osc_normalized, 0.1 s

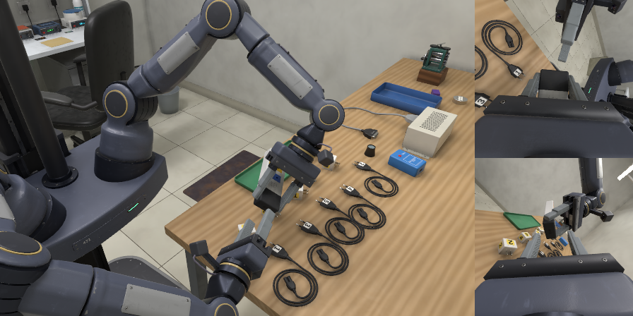R 514 125 167, -22 97 7, 66 9 74, 55. L 496 194 166, -22 -66 -72, -67 -43 60, 54. Camera 778 -319 701, -47 66 -58, 82 58 -1

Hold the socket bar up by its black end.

[-0.006, 0.008, 0.000, 0.000, 0.000, 0.000, -0.01, 0.012, 0.006, 0.008, -0.007, 0.015, 0.004, 0.20]
